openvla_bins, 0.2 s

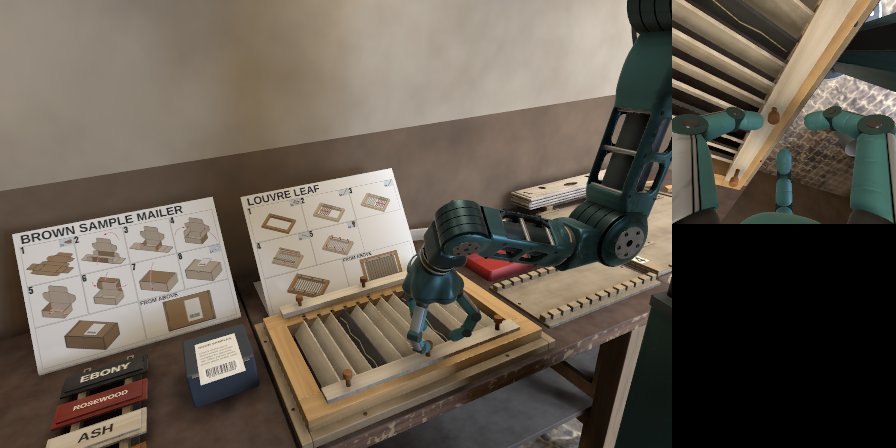R 172 202 720, 10 94 34, 38 28 -88, 52, tips 0 -34 140, 29 17 139, -29 17 139. Base. Camera 1369, -8 -92 -38

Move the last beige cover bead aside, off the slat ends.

128 140 133 128 128 128 89 128 128 128 128 128 128 128 128 128 128 128 128
